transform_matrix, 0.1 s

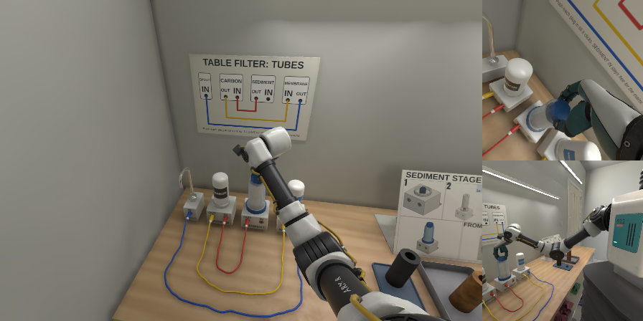R 564 -487 226, 0 0 -100, 91 -42 0, 36, tips 13 21 124, 24 71 125, 6 72 125, -9 40 61, -21 40 55. Base. Head -36 33. Camera 67 -58 725, 68 -49 -55, -58 -81 0
matrix: 0.421 0.907 0.001 0.564 0.907 -0.421 0.005 -0.487 0.005 -0.001 -1.000 0.226; gripper: 0.036; thumb: 0.013 0.021 0.124; index: 0.024 0.071 0.125; middle: 0.006 0.072 0.125; ring: -0.009 0.040 0.061; little: -0.021 0.040 0.055
base: 0.000 0.000 0.000
head: -0.621 0.575

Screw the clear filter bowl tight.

matrix: 0.675 0.738 -0.002 0.564 0.738 -0.675 0.002 -0.486 0.000 -0.003 -1.000 0.226; gripper: 0.021; thumb: 0.020 0.063 0.107; index: 0.021 0.047 0.117; middle: 0.006 0.050 0.117; ring: -0.010 0.040 0.060; little: -0.021 0.040 0.053
